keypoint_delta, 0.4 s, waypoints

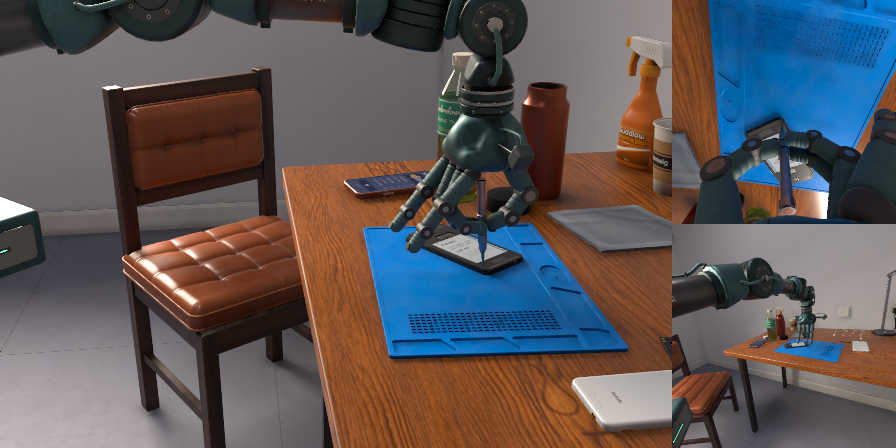R 176 342 839, 4 100 -1, -98 3 -22, 4, tips 0 -13 129, 35 100 132, 12 9 130, -12 10 132, -35 100 132. Camera 404, 0 37 93, 100 1 0

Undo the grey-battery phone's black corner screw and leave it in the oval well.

R501501503494500504511499488t500503498i500500500m500500500r500495498l500500500
